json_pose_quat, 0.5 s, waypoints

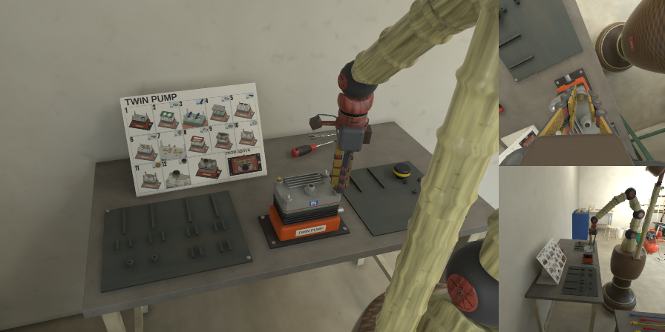R 455 69 972, 0 -1 -100, -96 27 0, 22. Base. Camera -275 417 1582, 80 -12 -59, -15 -99 0
{"arm": {"position": [0.455, 0.069, 0.972], "rotation": [0.002, 0.604, -0.797, 0.002], "gripper": 0.022}, "base": [0.000, 0.000, 0.000]}

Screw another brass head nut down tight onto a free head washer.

{"arm": {"position": [0.462, 0.071, 0.973], "rotation": [0.002, 0.942, -0.334, 0.002]}}
